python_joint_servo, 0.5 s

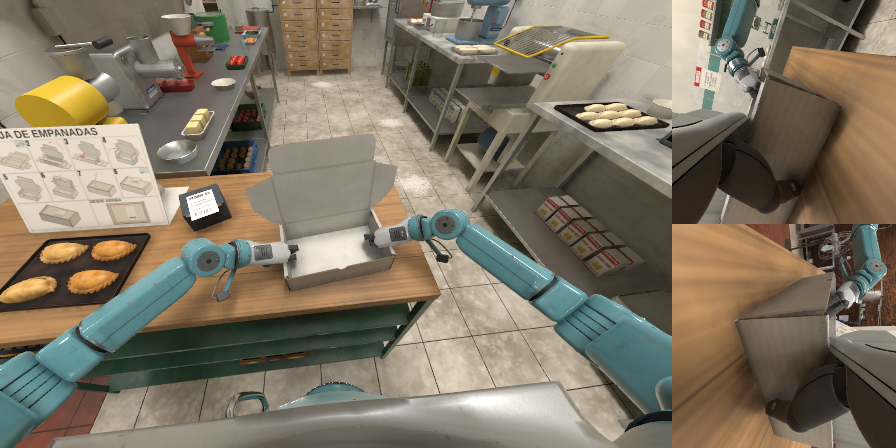R joints 30 40 -40 93 77 -46 -92, 513 -165 21, 62 11 -78, -16 99 2, 4, tips 16 38 124, 21 56 124, 5 56 125. L joints 29 39 -47 101 69 -39 -64, 468 100 21, 47 -18 -86, -4 97 -22, 4, tips 13 -35 123, 20 -54 123, 3 -53 125. Torso joints 386. Base. Camera 120 -7 559, 65 -6 -76, -9 -100 0
right.servo_j([0.532, 0.694, -0.701, 1.630, 1.342, -0.801, -1.612])
right.gripper.move(0.004)
right.move_thumb(0.016, 0.038, 0.124)
right.move_index(0.021, 0.056, 0.124)
right.move_middle(0.005, 0.056, 0.125)
left.servo_j([0.508, 0.677, -0.819, 1.767, 1.205, -0.675, -1.108])
left.gripper.move(0.004)
left.move_thumb(0.013, -0.035, 0.123)
left.move_index(0.020, -0.054, 0.123)
left.move_middle(0.003, -0.053, 0.125)
torso.move(0.386)
base.move(0.000, 0.000, 0.000)

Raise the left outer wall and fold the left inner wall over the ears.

right.servo_j([0.514, 0.690, -0.699, 1.615, 1.351, -0.772, -1.660])
right.gripper.move(0.000)
right.move_thumb(0.020, 0.065, 0.111)
right.move_index(0.020, 0.041, 0.117)
right.move_middle(0.004, 0.048, 0.121)
left.servo_j([0.411, 0.651, -0.803, 1.849, 0.824, -0.622, -0.974])
left.gripper.move(0.000)
left.move_thumb(0.017, -0.058, 0.114)
left.move_index(0.020, -0.041, 0.117)
left.move_middle(0.005, -0.040, 0.117)
